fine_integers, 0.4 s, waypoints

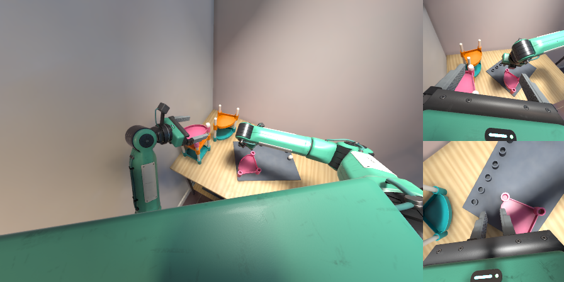R 534 -287 958, 23 -34 -91, -85 -53 -1, 26. L 493 -1 1216, 46 -77 -44, -86 -51 0, 110. Base. Camera 126 -12 1651, 55 -8 -83, -15 -99 0
53444,-28739,95789,25325,-14062,5539,2627,49264,-138,121557,19928,-11381,12483,11000,0,0,0

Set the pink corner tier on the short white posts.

42819,-29105,90453,20799,-19385,4450,2627,49268,-137,121513,19936,-11370,12467,11000,27,5,3
